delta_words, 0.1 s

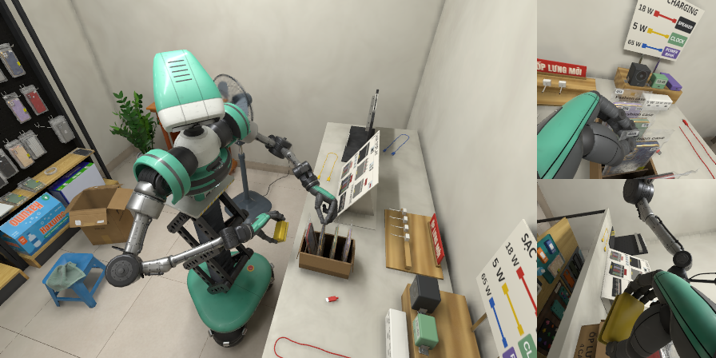R -5 849 716, 76 64 6, 23 -35 91, 71, tips 15 3 124, 21 89 125, 4 90 125, -12 90 121, -27 85 109. L 173 769 687, -15 57 -81, -97 5 22, 0, tips 14 -39 123, 25 -49 125, 5 -52 124, -10 -40 61, -21 -39 55. Base. Camera 1828, -3 63 77, 100 5 0

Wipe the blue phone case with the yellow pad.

R right 0 close 15t500515500i499492500m500496500r500498500 L left 1 up 2 tipaway 0 open 1t505470485i494514493m500513492r500500498l500500498 B500500500
